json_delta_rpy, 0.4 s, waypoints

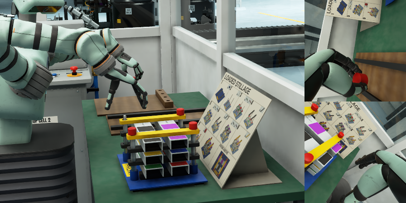R 335 -445 280, -1 0 -100, 100 0 -1, 81, tips 13 -10 103, 18 89 104, 3 90 105. L 443 215 208, 19 30 -94, -84 54 0, 18, tips 12 -22 105, 18 -52 106, 3 -54 105. Base. Camera 191 -1790 648, 16 95 -26, 98 -17 -3

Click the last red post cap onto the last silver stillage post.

{"right": {"position": {"x": -0.2, "y": -0.5, "z": -0.1}, "rotation": {"roll": 0.1, "pitch": 0.0, "yaw": 0.0}}, "left": {"position": {"x": -29.2, "y": -142.3, "z": 33.0}, "rotation": {"roll": -0.8, "pitch": 0.1, "yaw": -5.7}, "grip": 0.05, "thumb": {"thumb_x": 2.1, "thumb_y": -15.1, "thumb_z": -4.6}, "index": {"index_x": -0.7, "index_y": 11.8, "index_z": -3.9}, "middle": {"middle_x": 0.3, "middle_y": 4.4, "middle_z": -1.6}}, "base": {"forward": 0.0, "left": 0.2, "turn_left": 0.0}}
